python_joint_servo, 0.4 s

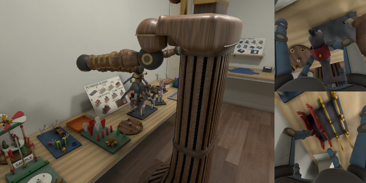R joints 64 84 -107 99 76 -68 -77, 693 -414 115, 13 1 -99, -43 90 -5, 86, tips 0 -53 179, 146 0 157, 0 52 179, -146 0 157. L joints 16 84 -109 127 68 -80 -129, 419 -67 140, 9 -1 -100, 43 -90 5, 70, tips 0 45 179, 132 0 168, 0 -45 179, -131 0 168. Torso joints 382. Base. Camera -368 931 711, 58 -74 -35, -79 -61 -2
right.servo_j([1.115, 1.459, -1.870, 1.725, 1.324, -1.182, -1.342])
right.gripper.move(0.086)
right.move_thumb(0.000, -0.053, 0.179)
right.move_index(0.146, 0.000, 0.157)
right.move_middle(0.000, 0.052, 0.179)
right.move_ring(-0.146, 0.000, 0.157)
left.servo_j([0.271, 1.463, -1.910, 2.217, 1.183, -1.396, -2.259])
left.gripper.move(0.070)
left.move_thumb(0.000, 0.045, 0.179)
left.move_index(0.132, 0.000, 0.168)
left.move_middle(0.000, -0.045, 0.179)
left.move_ring(-0.131, 0.000, 0.168)
torso.move(0.382)
base.move(0.000, 0.000, 0.000)

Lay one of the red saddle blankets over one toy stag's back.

right.gripper.move(0.087)
right.move_middle(0.000, 0.053, 0.179)
left.servo_j([0.270, 1.455, -1.921, 2.210, 1.169, -1.390, -2.260])
left.gripper.move(0.055)
left.move_thumb(0.000, 0.041, 0.178)
left.move_index(0.131, 0.000, 0.169)
left.move_middle(0.000, -0.039, 0.177)
